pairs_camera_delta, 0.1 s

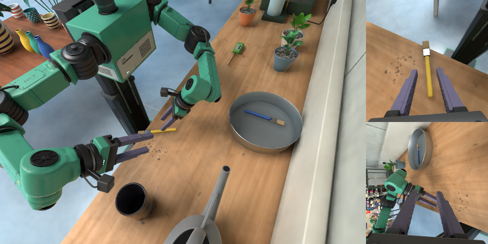R -101 58 507, 67 -14 73, -34 82 46, 40. L -80 4 756, -55 51 66, -7 -82 57, 40. Camera 1584, -8 -57 -82

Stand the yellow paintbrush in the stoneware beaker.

R: position x=+0 y=+0 z=+0 | L: position x=-4 y=+5 z=+7 rotation rx=+0.0 ry=+0.0 rz=+0.0
